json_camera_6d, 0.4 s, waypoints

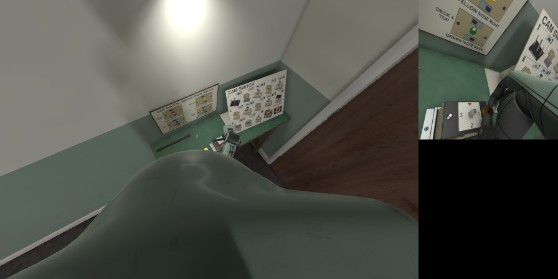R 115 -13 1008, 1 43 90, 11 -90 42, 8, tips 23 37 128, 24 75 130, 8 53 85, -14 48 75. Camera 965, 0 -45 -89
{"arm": {"position": [0.115, -0.013, 1.008], "rotation": [-0.994, -0.098, 0.055, 0.112, -0.899, 0.423], "gripper": 0.008, "thumb": [0.023, 0.037, 0.128], "index": [0.024, 0.075, 0.130], "middle": [0.008, 0.053, 0.085], "ring": [-0.014, 0.048, 0.075]}}

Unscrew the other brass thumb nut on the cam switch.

{"arm": {"position": [0.114, -0.015, 1.009], "rotation": [-0.947, 0.284, -0.149, -0.321, -0.856, 0.406], "gripper": 0.000, "thumb": [0.023, 0.042, 0.127], "index": [0.025, 0.068, 0.128], "middle": [0.008, 0.053, 0.078], "ring": [-0.014, 0.050, 0.070]}}
